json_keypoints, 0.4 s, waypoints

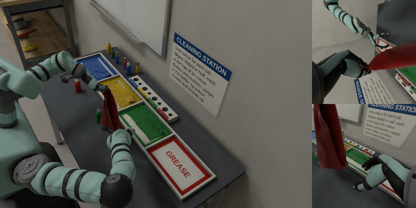R 468 -130 166, -7 53 -85, 99 15 1, 52, tips 12 7 105, 18 71 106, 4 71 106. L 466 6 353, 77 -1 -64, 1 100 0, 0, tips 13 -40 103, 18 -44 106, 3 -38 102. Base. Camera 104 -780 1066, 47 56 -68, 80 -59 7
{"right": {"points": [476.2, -194.1, 267.3, 432.2, -135.8, 165.6, 503.1, -125.1, 166.3], "thumb": [12.4, 6.7, 105.0], "index": [17.7, 70.8, 105.5], "middle": [3.9, 71.1, 105.7]}, "left": {"points": [373.4, 6.7, 429.4, 465.6, 15.8, 352.5, 465.5, -4.2, 352.6], "thumb": [12.7, -39.7, 102.7], "index": [18.3, -44.0, 105.7], "middle": [3.4, -37.7, 102.4]}, "base": [0.0, 0.0, 0.000]}

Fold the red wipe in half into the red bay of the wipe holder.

{"right": {"points": [486.8, -156.3, 273.1, 443.3, -102.3, 171.5, 494.2, -86.9, 171.9], "thumb": [12.5, 15.2, 105.0], "index": [17.7, 60.3, 105.6], "middle": [3.9, 60.8, 105.7]}, "left": {"points": [373.6, 6.9, 429.4, 465.8, 16.1, 352.5, 465.7, -3.9, 352.5], "thumb": [18.1, -70.7, 81.9], "index": [14.9, -18.4, 91.1], "middle": [4.6, -30.8, 98.4]}}
